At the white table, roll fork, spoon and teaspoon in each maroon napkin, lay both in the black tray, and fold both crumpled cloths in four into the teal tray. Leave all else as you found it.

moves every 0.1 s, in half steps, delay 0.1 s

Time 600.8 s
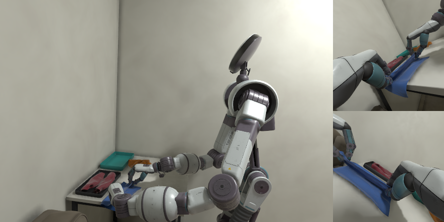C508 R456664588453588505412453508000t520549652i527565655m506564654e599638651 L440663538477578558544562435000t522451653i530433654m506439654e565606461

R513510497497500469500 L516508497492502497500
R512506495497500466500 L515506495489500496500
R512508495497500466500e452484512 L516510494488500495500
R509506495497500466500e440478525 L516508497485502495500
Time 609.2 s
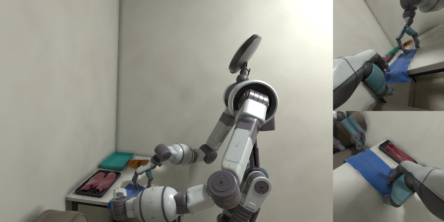C508 R473667584503600500400503509042t521527653i530589655m505589654e584632656 L447668531483581557524559423053t521478653i530406654m506405654e561603460

L485514507521520503500t501505500i500495500m500496500
L486518512520520502500t500501500i500498500m500499500
L489522515518520503500t500504500i500495500m500496500
L492524515518520503500t500501500i500499500m500499500
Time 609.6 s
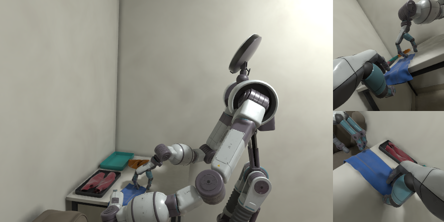C508 R473667584503600500400503509042t521527653i530589655m505589654e584632656 L444671533490570571511571431060t521482653i530402654m506402654e549607475

L495522515514516501500t500505500i500496500m500496500
L495516512508512501500t500506500i500495500m500495500
L498508507t500505500
hold
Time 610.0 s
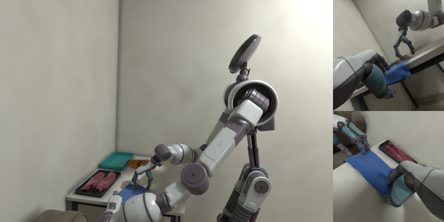C508 R473667584503600500400503509042t521527653i530589655m505589654e584632656 L444674536495564577504577436070t521487653i530397654m506397654e538605487

L500502500499502498500
L499500498
hold
Lt500501500m500499500
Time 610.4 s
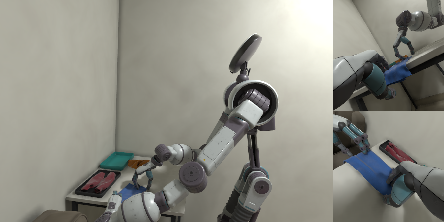C508 R473667584503600500400503509042t521527653i530589655m505589654e584632656 L444674536496564577504577436072t521488653i530396654m506396654e537605488

L501502502t500502500i500499500m500498500
L501504502503500500500t500501500m500499500
L501508504t500503500i500497500m500497500
L501510507504500499500t500501500i500499500m500499500
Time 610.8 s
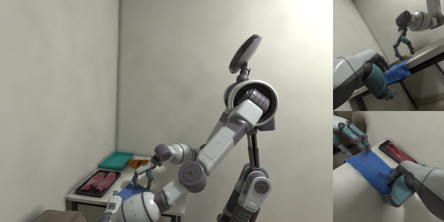C508 R473667584503600500400503509042t521527653i530589655m505589654e584632656 L444675536496563578504578437074t521489653i530395654m506395654e536605490

L501510510504500499500t500504500i500496500m500496500
L502508512506500500500t500501500i500499500m500499500
L500506513504500502500t500504500i500496500m500496500
L502506514503500500500t500501500i500499500m500500501
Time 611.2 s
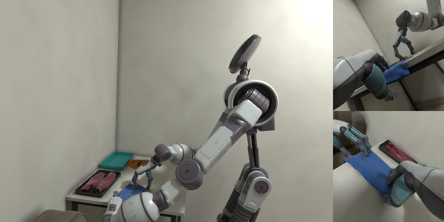C508 R473667584503600500400503509042t521527653i530589655m505589654e584632656 L444676539495560580504580440081t521492653i530391654m506391654e533604495

L501504517503500500500t500504500i500496500m500496500
L504502520503500500500t500504500i499496500m500496500
L504500526
L504500533
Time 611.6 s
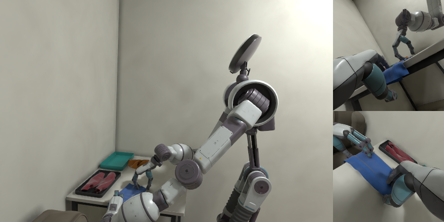C508 R473667584503600500400503509042t521527653i530589655m505589654e584632656 L445677544496559581504581441089t521496653i530387654m505387654e534606496

L503500537
L504500536e516510494
L502500527
L500496516
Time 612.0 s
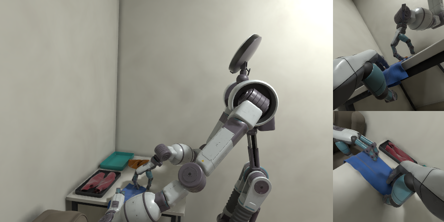C508 R473667584503600500400503509042t521527653i530589655m505589654e584632656 L445677550496559581504581441089t521497653i529387654m505387654e537608495

L501494507
L501490502
L499488496
L499490493
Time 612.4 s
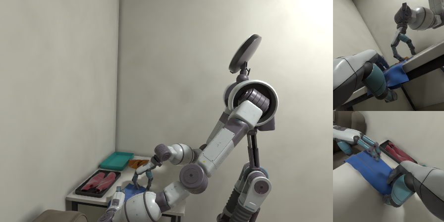C508 R473667584503600500400503509042t521527653i530589655m505589654e584632656 L445675551496559581504581441089t521497653i529387654m505387654e539609493

L497490487
L499490483
L497488481
L497488484
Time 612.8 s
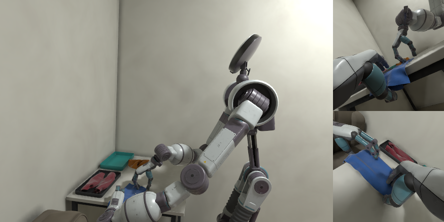C508 R473667584503600500400503509042t521527653i530589655m505589654e584632656 L445673548496559581504581441090t521497653i529387654m505387654e540608491

L497488487
L498490491
hold
hold
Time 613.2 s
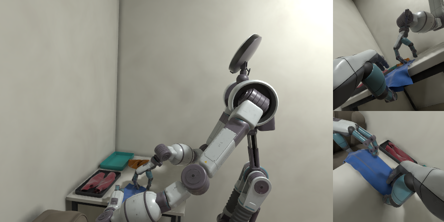C508 R473667584503600500400503509042t521527653i530589655m505589654e584632656 L445671546496559581504581441090t521497653i529387654m505387654e540608490

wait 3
L499498496i500501500m500501500
L499494493t500498500i500502500m500502500
L498492491t500496500i500503500m500501500
L499490493t501491500i500505500m500502500
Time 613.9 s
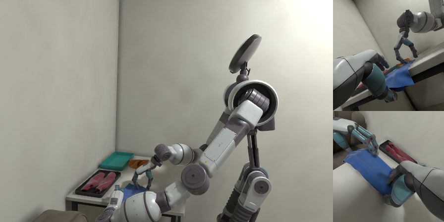C508 R473667584503600500400503509042t521527653i530589655m505589654e584632656 L444670545496559581504581441088t521496653i529388654m505388654e540608489

L499488493t500497500i500503500m500503500
L500486494t500496500i500504500
L500486497497500500500t500491500i500508500m500505500
L500486497t500498500i500504500m500502500
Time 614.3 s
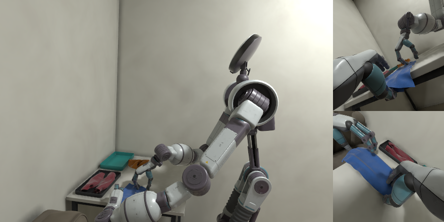C508 R473667584503600500400503509042t521527653i530589655m505589654e584632656 L444668543496559581504581441078t521490653i529393654m506391654e542607486

L500486497497500500500t500499500m500505500
L500488497497500500500t500498500i500502500m500502500
L500488497497500500500t500499500m500501500
L502486499t500496500i501504500m500503500
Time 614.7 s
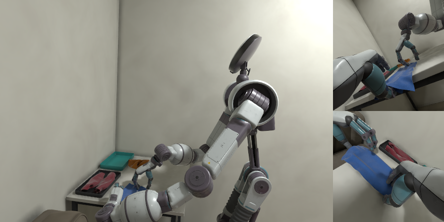C508 R473667584503600500400503509042t521527653i530589655m505589654e584632656 L444665543496561579504579439070t522486653i529397654m506395654e543607483

L502488499i501503500m500505500
L500490497t500496500i500504500e504494486
L500492497t500496500i500504500m500505500
L499492498t500496500i500505500m500505500
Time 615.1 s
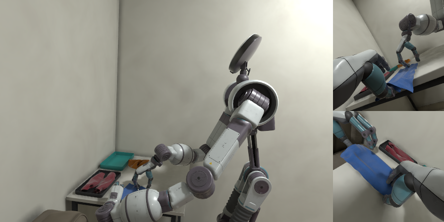C508 R473667584503600500400503509042t521527653i530589655m505589654e584632656 L445663542496562579504579438062t522483653i530402654m506399654e544606480

L500492500t500496500m500505500
Lt500499500i500501500m500501500
Lt500494500i500504500m500502500
Lt499500500i500501500
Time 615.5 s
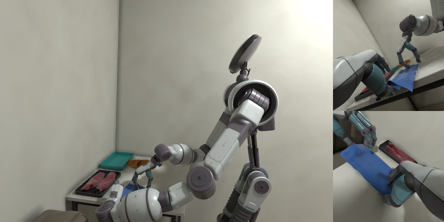C508 R473667584503600500400503509042t521527653i530589655m505589654e584632656 L444661542496561579504579439055t522479653i530405654m506404654e545606479

L500498500t500499500m500501500
Lt500496500i500503500m500503500
Lt500499500i500499500m500502500
hold
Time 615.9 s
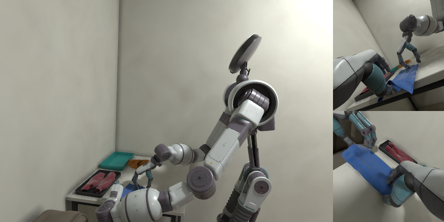C508 R473667584503600500400503509042t521527653i530589655m505589654e584632656 L444661542496561579504579439049t521476653i530407654m506407654e545606479

Lt500502500i500498500
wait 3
L502502499t500498500i500503500m500503500
L500504497t500496500i500502500m500501500
L500504497t500499500i500501500
L500504497t500496500i500502500m500503500
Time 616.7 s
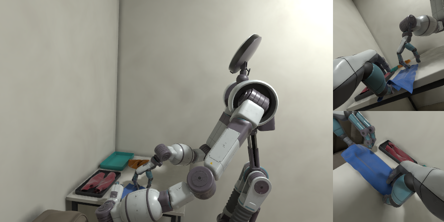C508 R473667584503600500400503509042t521527653i530589655m505589654e584632656 L445662542496561579504579439046t521475653i530409654m506408654e545606480

L500504497t500496500i500504500m500505500
L499504496
L499504496t500496500i500504500m500505500
L500504497t500496500i500504500m500505500
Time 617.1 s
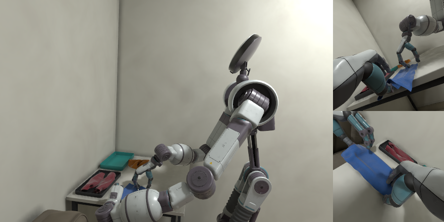C508 R473667584503600500400503509042t521527653i530589655m505589654e584632656 L445662541496561579504579439039t522471653i530412654m506413654e544606480

L500504497t500496500i500504500m500505500
L500504497t500496500i500504500m500505500
L500504497t500496500i500504500m500505500
L500506497t500496500i500504500m500505500
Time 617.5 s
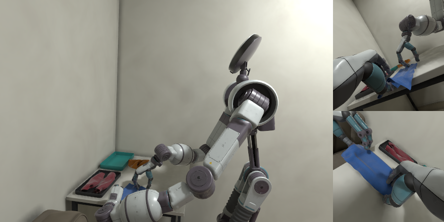C508 R473667584503600500400503509042t521527653i530589655m505589654e584632656 L445663541496561579504579439028t522467653i530417654m506420654e544606480

L502504496t500496500i500504500m500505500
L502504496t500495500i500504500m500505500
L500504497t500495500i500504500m500505500
L500504497t500495500i500504500m500505500
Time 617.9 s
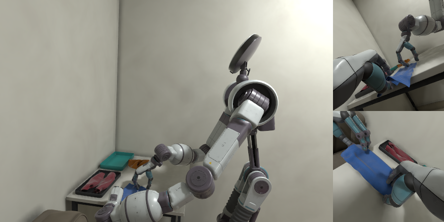C508 R473667584503600500400503509042t521527653i530589655m505589654e584632656 L445664540496561579504579439019t522462653i530422654m506425654e544606481

L500504497t500495500i500504500m500505500
L499504496t499495500i500504500m500503500
Lt499495500i500505500
Lt500499500i500503500
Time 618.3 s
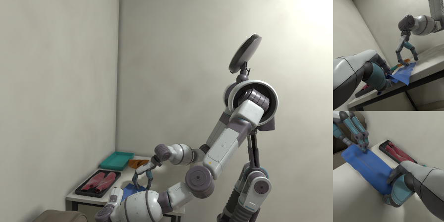C508 R473667584503600500400503509042t521527653i530589655m505589654e584632656 L445665539496561579504579439008t521456653i530426655m506430654e543606481

Lt501495498i500503499m500503499
Lt501487495i500508497m500506498
Lt502479492i500512495m500509497
Lt502480493i499512495
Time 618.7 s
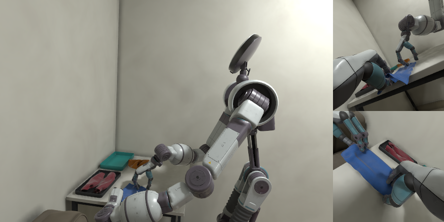C508 R473667584503600500400503509042t521527653i530589655m505589654e584632656 L445665539496561579504579439000t522450652i530431653m506433653e543606481

hold
hold
Li500513495m501505497
hold
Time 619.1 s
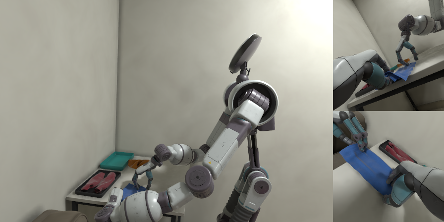C508 R473667584503600500400503509042t521527653i530589655m505589654e584632656 L445665539496561579504579439000t522449652i530430654m506435653e543606481

hold
R501486502500502503500 L501490502496500501500
R505470503501504510500t501501500i500499500m500499500 L501478504493500504500
R510462502503506516500 L504466507490500503500
R517466501503508519500t500502500m500498500 L506464513488500505500
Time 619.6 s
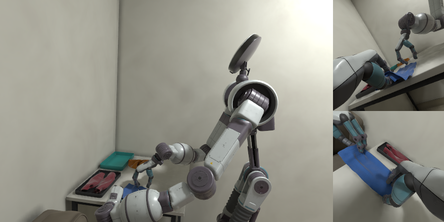C508 R473662585497600501401497512041t521527653i530589655m505589654e587633657 L445661540495565576503576435000t522449652i530430654m506435653e546606477

R521472503504510523500t500502500m501500500 L507462518484500506500
R527480504505510525500t500506499i500496499m500498499 L507462520480500507500e523478449
R534488503506510526500t500502500i500497500m500497500 L509464526478500508500e518472448
R541490505506512526500t500504500i500496500m500495500 L510464531477500509500e514472454
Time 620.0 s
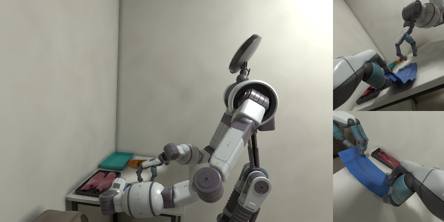C508 R478657586480598505404480518034t521532653i530586654m506587654e595636658 L446654544492575566500566425000t522449652i530430654m506435653e551602467

R548492504506512526500i500497501 L513470534477500509500e512474461
R552492503506512526500t500503500i500496500m500495500e556510510 L513474536475500511500
R555498503507510523500t500503500i500495500m500496500 L513482536472500511500
R555500503505510522500t500503500i500495500m500496500 L511488538472500511500
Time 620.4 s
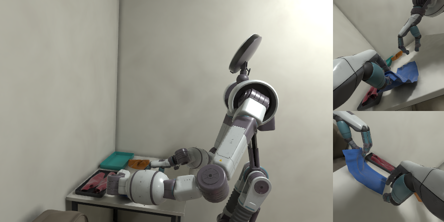C508 R488655587463592511411462525027t522534653i530582655m506581654e607638660 L449650551486585550496550414000t522449652i530430654m506435653e552596459

R547500502504508517500t500503500m500497500 L512492539471500509500
R535500501503506513500t500501500m500499500 L515494542469502510500
R518500503t500507498i500495498m500497499 L514494541469502510500
Rt500501500i500500499m500499500 L514498541472500511500
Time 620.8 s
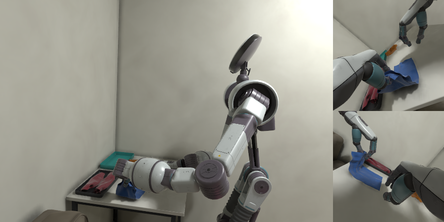C508 R495655587455588514416453527020t522537653i530577654m506578654e615639661 L451649558479593530492529405000t522449652i530430654m506435653e549590456

Rt500502500i500498500 L514502541474500509500
R500502500t500505499i500497500m500499500 L514506538474500509500
Rt501509498i500493499m500497499 L515512540475502508500e471486512
Rt500498500i500502500m500501500 L515514542475502508500
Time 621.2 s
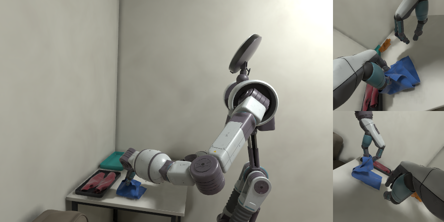C508 R495655587455588515416453527009t522544651i530572653m506576654e615639661 L454651567473596510491508401000t522449652i530430654m506435653e544586458

Rt499495502i500505501 L514514541478500508500
L514512541480500507500
L514516535482500507500
L512514532484500506500
